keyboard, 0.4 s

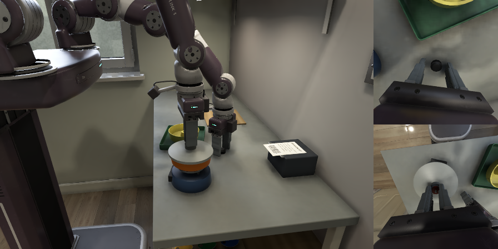R 3 300 571, 0 100 0, -20 0 98, 19. L 110 421 727, 0 100 0, 64 0 77, 50. Base. Camera 437, -1 41 91, 100 2 0

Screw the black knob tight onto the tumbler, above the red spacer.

R> r2 z24 L> d1 x50
